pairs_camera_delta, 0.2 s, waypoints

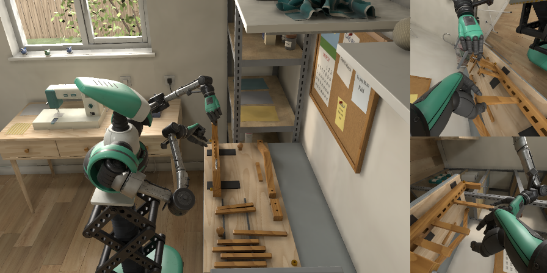R -1 28 1712, 80 52 29, 4 -53 84, 17, tips 14 25 125, 15 69 126, 6 44 74, -10 40 66, -21 39 59. L 53 -75 1841, 36 80 48, 4 -52 85, 8, tips 16 -29 125, 16 -60 125, 7 -44 67, -10 -41 60, -22 -41 54. Base. Camera 1185, -3 -85 -52

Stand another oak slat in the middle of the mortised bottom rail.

R: position x=+0 y=+0 z=+0 grip=+1 thumb thumb_x=+0 thumb_y=-1 thumb_z=+0 index index_x=+0 index_y=+0 index_z=+0 middle middle_x=+0 middle_y=+0 middle_z=+0 ring ring_x=+0 ring_y=-1 ring_z=-1 little little_x=+0 little_y=+0 little_z=+0 | L: position x=+0 y=+0 z=+0 rotation rx=+0.3 ry=-0.3 rz=+0.2 grip=-8 thumb thumb_x=+1 thumb_y=-5 thumb_z=-1 index index_x=+1 index_y=+5 index_z=-2 middle middle_x=+0 middle_y=+0 middle_z=+0 ring ring_x=+0 ring_y=+0 ring_z=+0 little little_x=+1 little_y=+1 little_z=-1 | base forward=+0 left=+1 turn_left=+0.0
